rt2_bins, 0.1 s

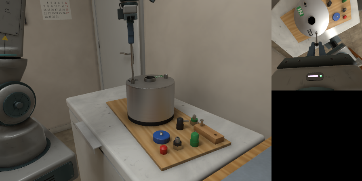R 505 -20 352, 0 0 -100, -63 -77 0, 13. Camera -22 -591 416, 65 69 -33, 72 -70 -4

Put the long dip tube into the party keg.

0 128 128 121 128 128 128 255
